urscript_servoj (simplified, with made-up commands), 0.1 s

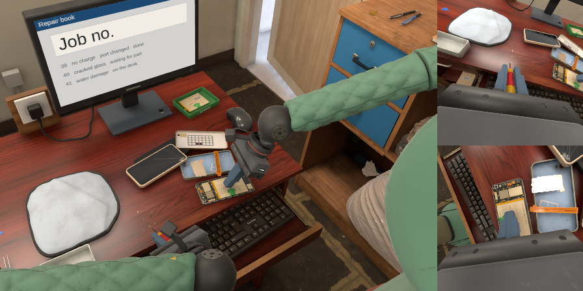R joints 83 60 -113 121 81 -37 -19, 616 -185 28, 11 51 -85, 98 -20 0, 0. L joints 66 32 -112 137 -4 -109 -70, 538 48 71, 86 9 -50, 10 -99 0, 13. Torso joints 664. Base. Camera 95 211 824, 58 -40 -71, -53 -85 4
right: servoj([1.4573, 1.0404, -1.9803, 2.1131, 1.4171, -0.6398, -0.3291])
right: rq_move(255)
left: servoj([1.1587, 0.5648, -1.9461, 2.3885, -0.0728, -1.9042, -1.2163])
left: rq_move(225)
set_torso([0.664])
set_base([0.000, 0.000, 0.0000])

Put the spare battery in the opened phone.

right: servoj([1.4447, 1.0386, -1.9799, 2.1052, 1.4219, -0.6252, -0.3403])
right: rq_move(254)
left: rq_move(255)
